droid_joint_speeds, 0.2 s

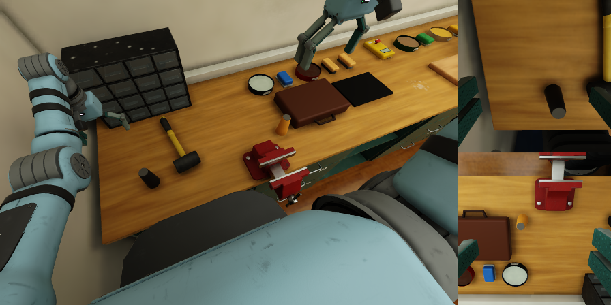R joints -19 147 91 146 -70 1, 378 -386 430, 0 0 -100, 0 100 0, 120. L joints 64 0 44 0 -108 0, 552 212 209, 0 0 -100, 0 -100 0, 120. Torso joints 477. Camera 82 -25 691, 47 -19 -87, -37 -93 0

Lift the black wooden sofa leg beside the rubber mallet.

[-0.01, 0.00, -0.01, 0.00, 0.00, 0.00, 0.00, 0.01, 0.00, -0.02, 0.00, 0.01, 0.00, 0.00, 0.000]
